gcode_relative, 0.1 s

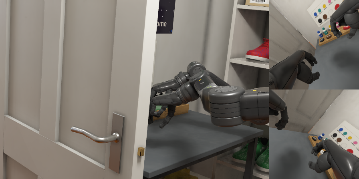R 611 -288 124, 23 6 -97, 94 25 24, 26, tips 15 26 124, 24 67 125, 6 68 125, -10 41 66, -21 39 60. L 574 -109 122, 24 -3 -97, -96 11 -24, 27, tips 15 -26 124, 24 -67 126, 6 -68 125, -10 -40 66, -21 -39 60. Base. Camera 351 1349 537, 20 -96 -20, -97 -22 8

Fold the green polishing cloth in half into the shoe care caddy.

T1 G91 G1 X-0.5 Y0.2 Z0.4 A0.0 B0.0 C0.0 S26.7
T2 G91 G1 X-0.5 Y0.2 Z0.3 A0.0 B0.0 C0.0 S26.9
M100 (base) -17.1 -0.2 2.3
